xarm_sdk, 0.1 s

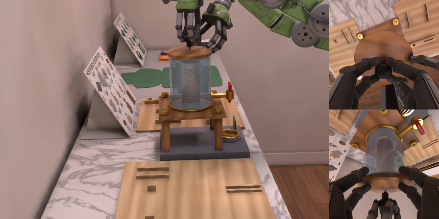R 609 -101 351, 36 51 -78, -82 57 0, 55, tips 19 -36 146, 18 35 146, -18 36 147, -18 -35 147. L 650 -43 391, 0 1 -100, -20 -98 -1, 7, tips 19 10 146, 18 -13 146, -18 -16 146, -18 12 146. Base. Camera 446 1439 697, 18 -92 -35, -98 -18 -4
right.set_servo_cartesian([609.1, -101.3, 351.1, -179.8, 38.6, -124.8])
right.set_gripper_position(369)
right.move_thumb(18.5, -35.6, 146.3)
right.move_index(18.4, 35.2, 146.2)
right.move_middle(-18.4, 35.7, 146.9)
right.move_ring(-18.4, -35.1, 147.0)
left.set_servo_cartesian([649.6, -43.1, 390.6, -179.7, 0.1, -11.7])
left.set_gripper_position(50)
left.move_thumb(18.7, 10.4, 145.8)
left.move_index(18.4, -13.0, 146.0)
left.move_middle(-18.4, -15.5, 145.8)
left.move_ring(-18.4, 12.1, 146.1)
base.move(0.0, 0.0, 0.0)

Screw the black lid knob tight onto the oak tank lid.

right.set_servo_cartesian([610.1, -101.2, 346.8, -179.9, 38.1, -124.9])
right.set_gripper_position(371)
right.move_thumb(18.5, -35.7, 146.3)
right.move_index(18.4, 35.4, 146.2)
right.move_middle(-18.4, 36.2, 147.5)
right.move_ring(-18.4, -35.9, 147.1)
left.set_servo_cartesian([650.2, -43.1, 384.3, -179.7, 0.0, -11.7])
left.set_gripper_position(0)
left.move_thumb(18.4, 4.9, 143.7)
left.move_index(18.4, -5.0, 143.0)
left.move_middle(-18.4, -7.8, 143.0)
left.move_ring(-18.4, 3.2, 142.3)
base.move(-0.1, -0.1, 0.0)
